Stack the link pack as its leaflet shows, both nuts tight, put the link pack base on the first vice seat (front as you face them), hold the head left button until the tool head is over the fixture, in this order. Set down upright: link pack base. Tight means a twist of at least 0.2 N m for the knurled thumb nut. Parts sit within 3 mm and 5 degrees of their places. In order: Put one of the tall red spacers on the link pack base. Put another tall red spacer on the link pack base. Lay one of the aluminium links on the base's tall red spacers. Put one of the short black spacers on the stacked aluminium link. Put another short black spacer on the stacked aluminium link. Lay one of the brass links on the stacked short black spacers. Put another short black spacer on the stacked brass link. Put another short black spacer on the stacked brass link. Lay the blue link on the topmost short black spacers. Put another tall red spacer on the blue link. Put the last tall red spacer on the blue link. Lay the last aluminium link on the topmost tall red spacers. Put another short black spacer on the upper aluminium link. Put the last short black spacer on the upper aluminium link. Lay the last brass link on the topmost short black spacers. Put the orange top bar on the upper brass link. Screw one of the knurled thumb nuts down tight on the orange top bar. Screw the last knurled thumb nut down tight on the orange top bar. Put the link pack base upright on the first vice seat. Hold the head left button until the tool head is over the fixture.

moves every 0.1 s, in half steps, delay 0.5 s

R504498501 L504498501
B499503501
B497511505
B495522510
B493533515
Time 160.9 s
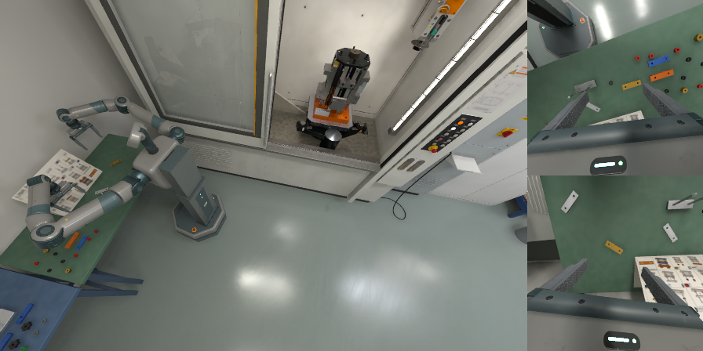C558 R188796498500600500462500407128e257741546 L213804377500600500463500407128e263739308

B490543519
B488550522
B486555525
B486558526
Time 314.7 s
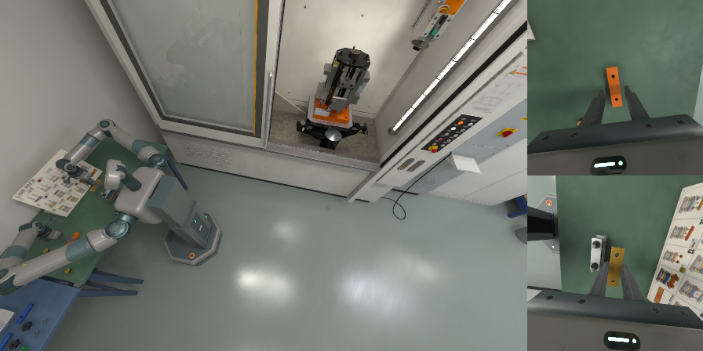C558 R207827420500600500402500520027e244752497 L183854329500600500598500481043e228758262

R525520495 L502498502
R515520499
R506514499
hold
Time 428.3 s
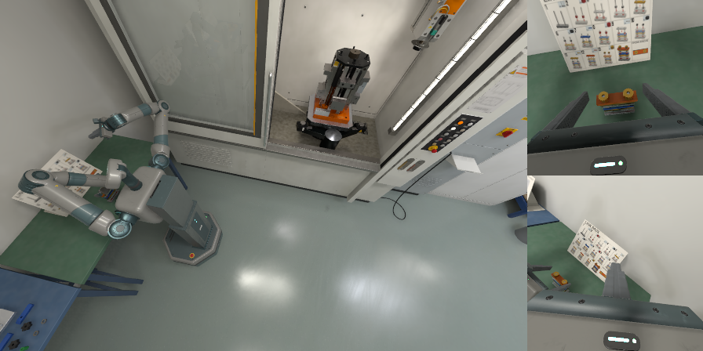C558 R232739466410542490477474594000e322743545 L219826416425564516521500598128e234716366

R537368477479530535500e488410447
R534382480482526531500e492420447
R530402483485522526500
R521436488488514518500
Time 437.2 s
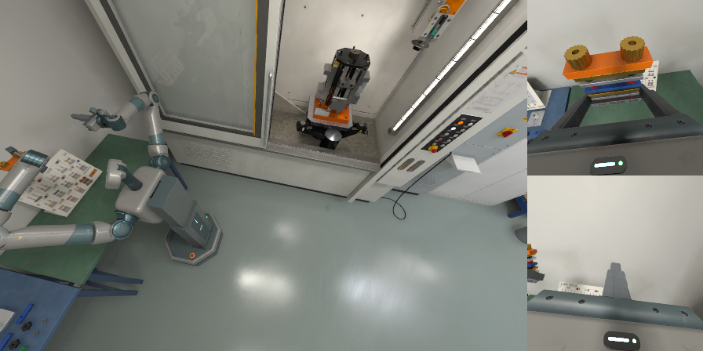C558 R247695463402505521521500598000e327714531 L207727390426565516521499598109e250698298

B464474444
L509488498 B461472439
L509488498501500504500 B458469434
B454468430
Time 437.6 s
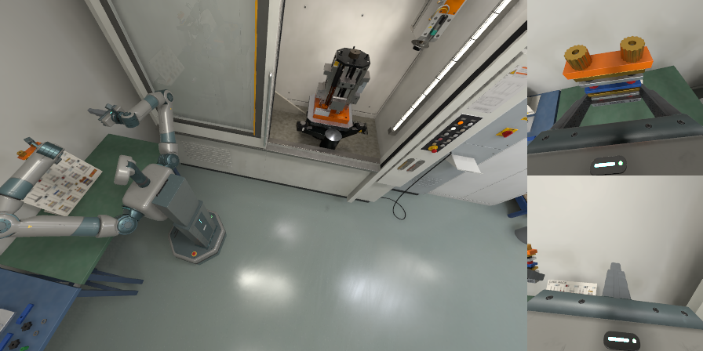C558 R268695478405505531531500595000e357714537 L220726410428565524531500595109e253697315

B452466427
B450465423
B448464420
L504490493 B447464419
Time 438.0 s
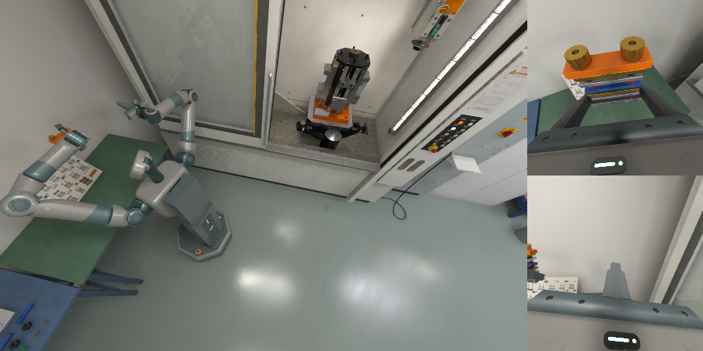C558 R305695497412505547547500588000e404714540 L245726439433565536547500588109e261697340

B446463418
B445462416
B445462415
B445462416
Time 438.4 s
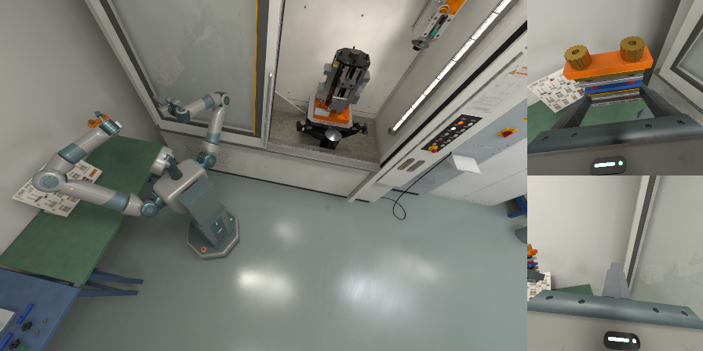C558 R356695513425505566566500575000e464714530 L285726469443564551566500575109e279697370

B446462417
B447463418
B448464420
L496490491502500500500 B449465422
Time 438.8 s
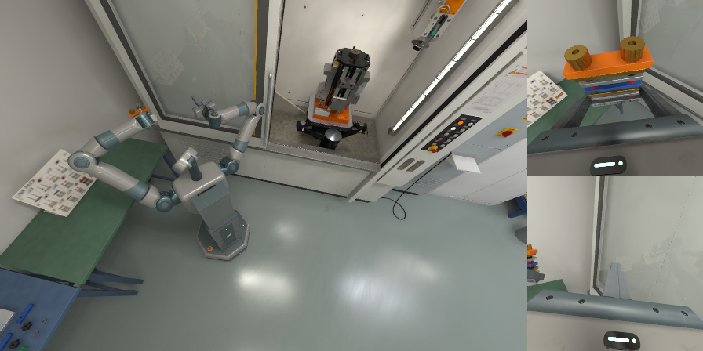C558 R415695515444505583583500556000e524714505 L335726490457564563583500556109e304697396

B451466425
B453467428
B456469433
B460471437
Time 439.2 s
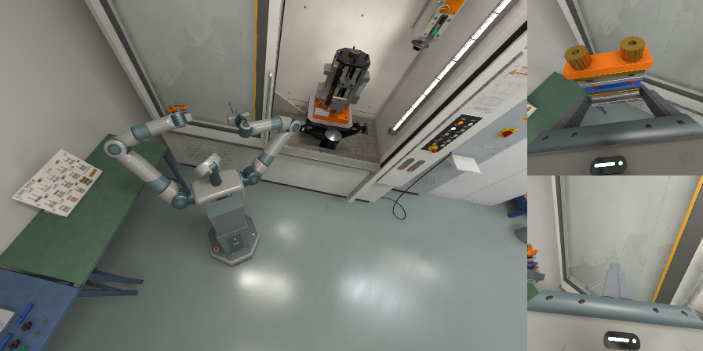C558 R473695502466505594594500534000e575714466 L390726499474564572594500534109e335697415

B463473442
B466475447
B469478452
B474480458
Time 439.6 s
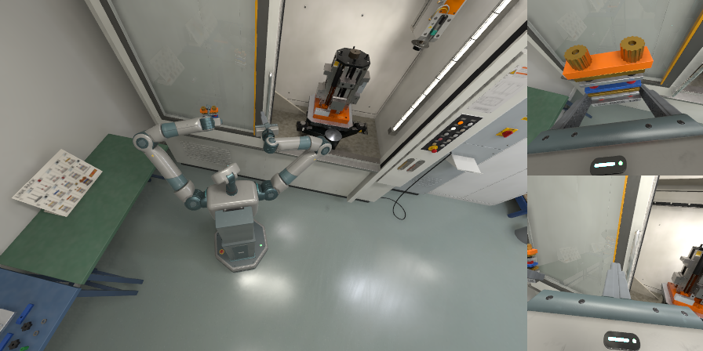C558 R521695479488505599599500512000e611714422 L438726494491564576599500512109e366698425

B478483464
B482486471
B486489478
B490492484
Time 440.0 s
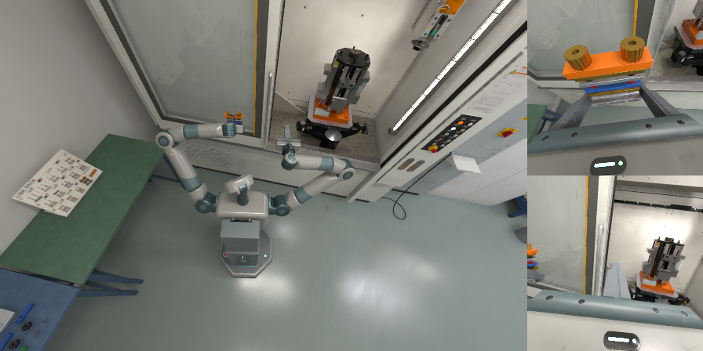C558 R552695454505505600600500495000e631714385 L474726483504564576600500494109e390698427

B494496491
hold
hold
hold
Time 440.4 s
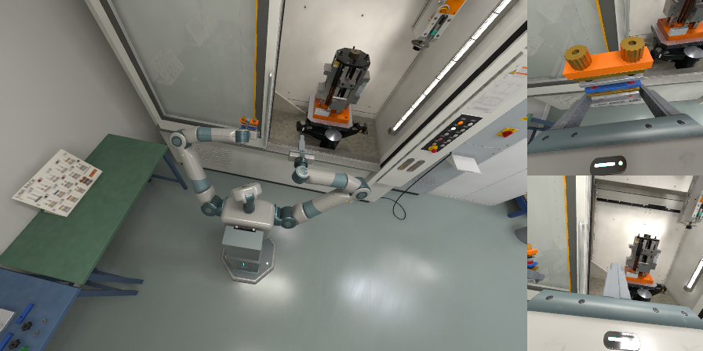C558 R569695437515505599599500485000e640714363 L494726474512564576599501484109e403698427

L499490494
hold
hold
hold
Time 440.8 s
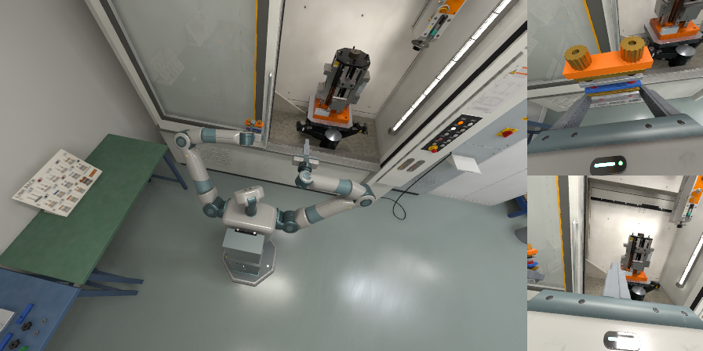C558 R573695433518505598598500482000e641714359 L498726471513564575598500482109e406698427

L497490495502500498500
hold
hold
L497490493
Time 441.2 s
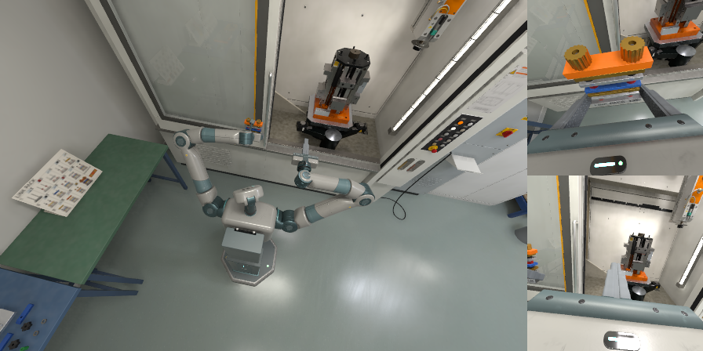C558 R572695433518505598598500482000e641714358 L498726472514564575598500482109e406697427

hold
hold
hold
hold
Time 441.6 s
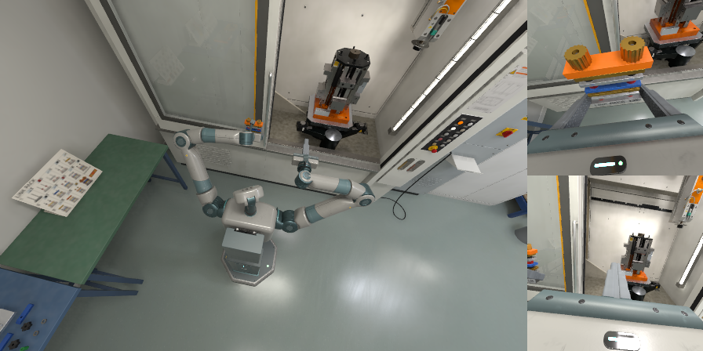C558 R572695433518505598598500482000e641714358 L498726472514564575598500482109e406698427

hold
B500499500
B502496500
B504491500
B507485500
B509480500
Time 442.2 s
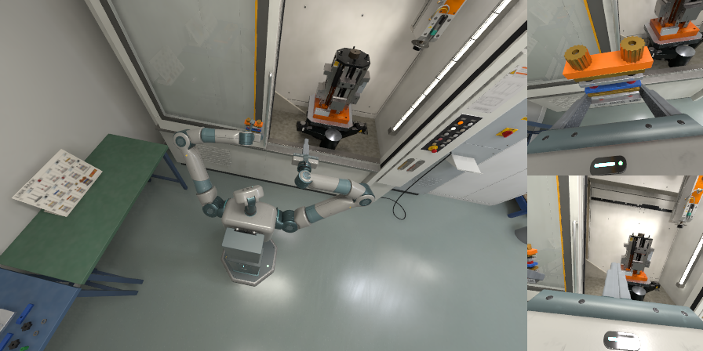C558 R572695433518505598598500482000e641714358 L498726472514564575598500482109e406698427

L507492495 B511476499
B512472499
B514467500
B517462500
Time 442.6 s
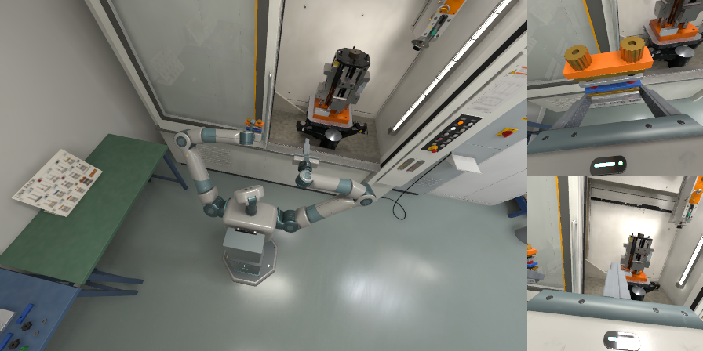C558 R575694434518505598598500482000e645714359 L501726473514564575598499482109e409698428

B519459499
B520455499
B521451499
B523448499
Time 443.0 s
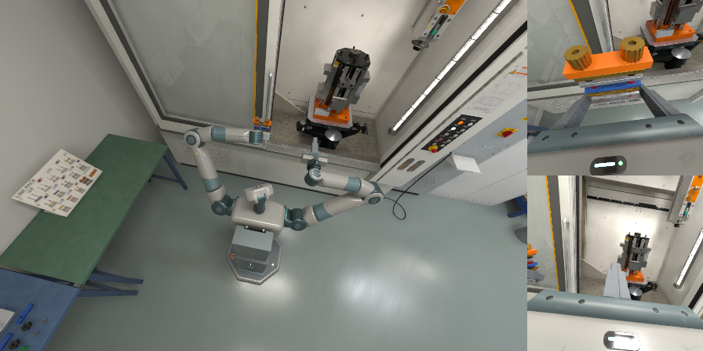C558 R589695437518505598598500482000e658714362 L515726476514564575598500482109e423698431

B525445499
B526442500
B527440500
B527438499
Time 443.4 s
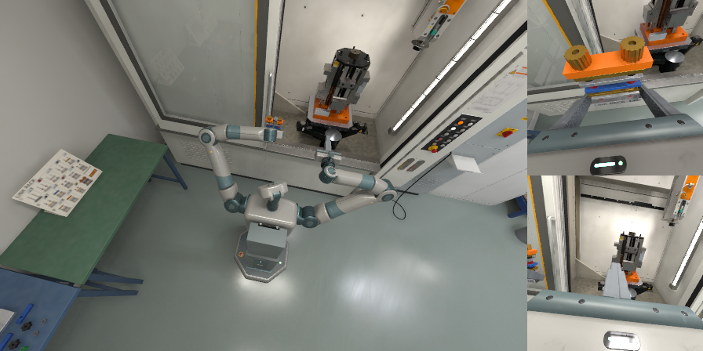C558 R610695442518505598598500482000e679714367 L536726481514564575598500482109e444698437

B528435499
B529434499
B530433499
B530433499
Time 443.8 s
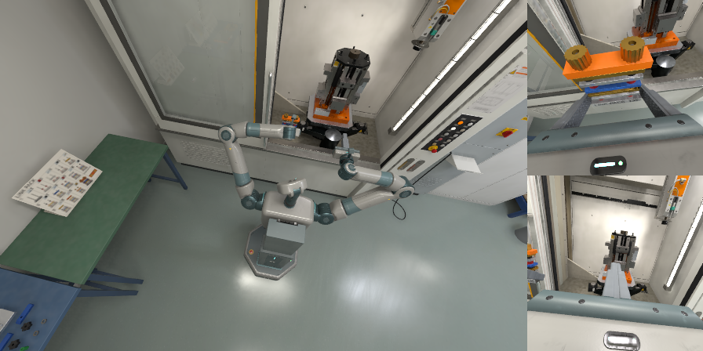C558 R637695448518505598598500482000e705714373 L563726487514564575598500481109e470698443

B530432499
B530432499
B530433499
B529434499
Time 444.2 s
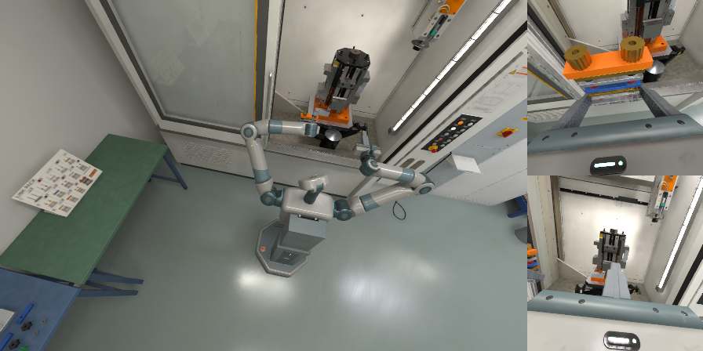C558 R668695455519505598598500481000e736714380 L594726494515564575598500481109e501698451

B529434499
B529436499
B528438499
B526440499
